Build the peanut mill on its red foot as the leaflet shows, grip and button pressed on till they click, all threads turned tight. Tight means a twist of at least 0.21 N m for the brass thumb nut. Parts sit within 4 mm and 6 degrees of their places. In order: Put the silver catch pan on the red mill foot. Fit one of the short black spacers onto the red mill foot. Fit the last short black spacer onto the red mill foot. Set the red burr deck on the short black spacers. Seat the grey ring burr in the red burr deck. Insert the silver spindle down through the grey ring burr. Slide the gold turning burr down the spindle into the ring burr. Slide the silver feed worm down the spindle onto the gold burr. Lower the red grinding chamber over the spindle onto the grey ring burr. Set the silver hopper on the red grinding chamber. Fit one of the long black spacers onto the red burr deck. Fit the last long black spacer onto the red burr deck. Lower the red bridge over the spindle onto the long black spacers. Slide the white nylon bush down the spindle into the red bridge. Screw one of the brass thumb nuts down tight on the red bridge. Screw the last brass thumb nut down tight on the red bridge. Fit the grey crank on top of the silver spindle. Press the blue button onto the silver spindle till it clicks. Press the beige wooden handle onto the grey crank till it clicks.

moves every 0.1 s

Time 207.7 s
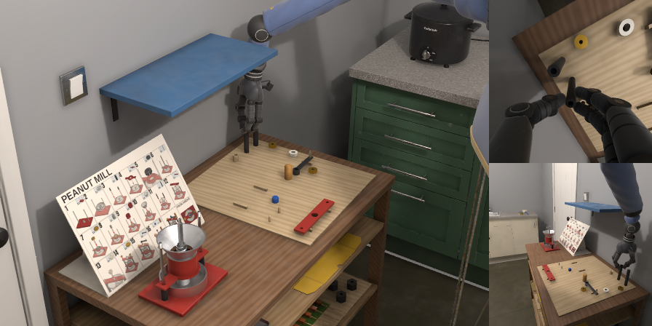C530 R498805831486599493546500411012t500481676i515515678m485516678e603662816

Rt500504500i500494500m500495500
Rt500499500i500500499m500495500
Rm500495500
Rt500501500i500497499m500498500
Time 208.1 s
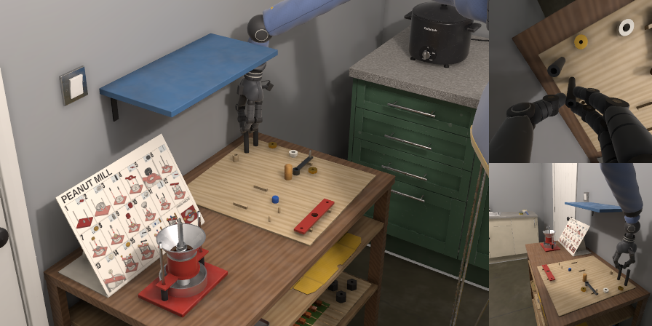C530 R498805831486599493546500411008t500481677i515514678m485510678e603662816

Rt500505499i500494499m500499499
Rt500507498i500493498m500498498
Rt500504499i500495499m500499499
hold
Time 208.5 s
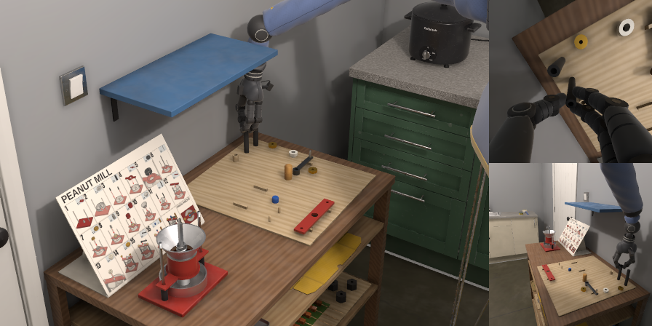C530 R498805831486599493546500411005t500483677i515512679m485509677e603662816

Rt500504498i500495498
Rt500505498i500494498m500498499
Rt500506498
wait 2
R501487499
